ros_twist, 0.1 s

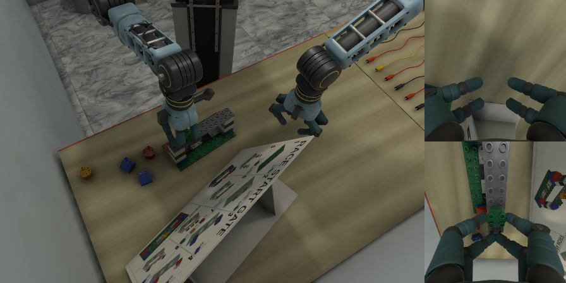R 416 -35 109, 12 -8 -99, 78 63 4, 25, tips 19 -19 130, 19 22 131, -19 6 126, -19 -5 126. L 348 260 82, 0 0 -100, 53 85 0, 33, tips 19 25 109, 19 -24 109, -19 -25 109, -19 24 109. Base. Camera 795 61 792, -48 -2 -88, -4 100 0

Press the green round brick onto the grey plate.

right_twist: {linear: {x: -0.002, y: -0.002, z: -0.013}, angular: {x: 0.00, y: 0.00, z: 0.00}}
right_gripper: {position: 0.010}
right_thumb: {thumb_x: 0.000, thumb_y: 0.000, thumb_z: 0.000}
right_index: {index_x: 0.000, index_y: -0.014, index_z: -0.017}
right_middle: {middle_x: 0.000, middle_y: -0.014, middle_z: -0.009}
right_ring: {ring_x: 0.000, ring_y: 0.014, ring_z: -0.009}
left_twist: {linear: {x: 0.000, y: 0.000, z: 0.000}, angular: {x: 0.00, y: 0.00, z: 0.00}}
left_gripper: {position: 0.033}
left_thumb: {thumb_x: 0.000, thumb_y: 0.000, thumb_z: 0.000}
left_index: {index_x: 0.000, index_y: 0.000, index_z: 0.000}
left_middle: {middle_x: 0.000, middle_y: 0.000, middle_z: 0.000}
left_ring: {ring_x: 0.000, ring_y: 0.000, ring_z: 0.000}
cmd_vel: {linear: {x: 0.000, y: 0.000}, angular: {z: 0.00}}
